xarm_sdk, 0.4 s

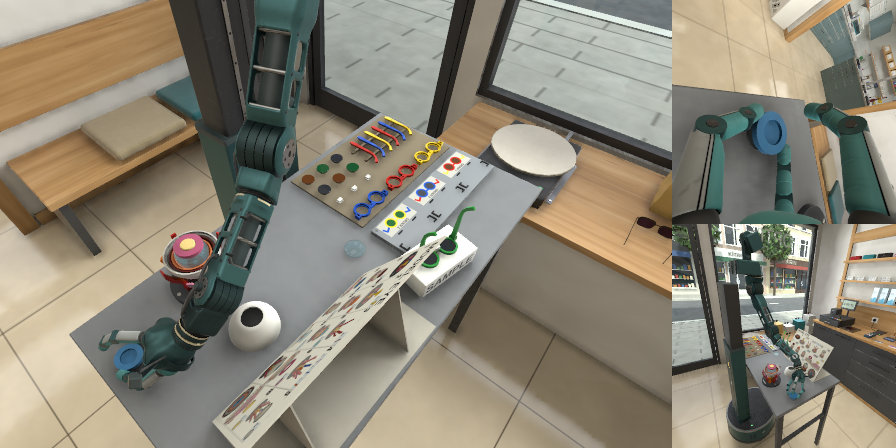R 85 -538 40, -74 -51 -44, -67 59 45, 56, tips 0 -36 155, 31 18 156, -33 19 152. Base. Camera 579 -535 759, -40 52 -75, 78 62 1
arm.set_servo_cartesian([85.3, -537.6, 39.9, 134.5, -51.1, -92.7])
arm.set_gripper_position(325)
arm.move_thumb(0.0, -35.9, 155.4)
arm.move_index(31.1, 17.9, 156.3)
arm.move_middle(-32.7, 18.9, 152.0)
base.move(0.0, 0.0, 0.0)

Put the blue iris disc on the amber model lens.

arm.set_servo_cartesian([87.8, -522.4, 67.5, 139.6, -51.4, -96.7])
arm.set_gripper_position(239)
arm.move_thumb(0.0, -31.2, 154.6)
arm.move_index(31.4, 18.3, 156.0)
arm.move_middle(-26.9, 15.0, 150.3)
